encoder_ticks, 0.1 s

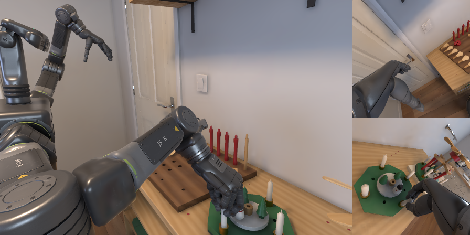R joints 134 85 -123 118 59 -94 89, 409 -484 97, 1 1 -100, 51 -86 0, 5, tips 14 35 124, 24 55 125, 6 55 125, -10 43 56, -22 42 51. L joints 151 57 -79 95 104 -116 42, 329 304 453, 0 0 -100, -100 0 0, 96, tips 15 12 123, 21 -106 124, 4 -106 125, -13 -107 122, -28 -104 102. Torso joints 249. Base. Camera 113 -785 437, 49 83 -27, 86 -52 -4
3573,3010,650,3386,2723,981,3063,5,14,35,124,24,55,125,6,55,125,-10,43,56,-22,42,51,3768,2697,1146,3130,3236,732,2531,96,15,12,123,21,-106,124,4,-106,125,-13,-107,122,-28,-104,102,249,0,0,2048

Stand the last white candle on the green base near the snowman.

3568,3012,647,3387,2719,987,3066,0,15,46,121,23,49,123,6,51,123,-10,43,56,-21,42,51,3768,2697,1146,3129,3236,731,2531,96,15,12,123,21,-106,124,4,-106,125,-13,-107,122,-28,-104,102,249,0,0,2048
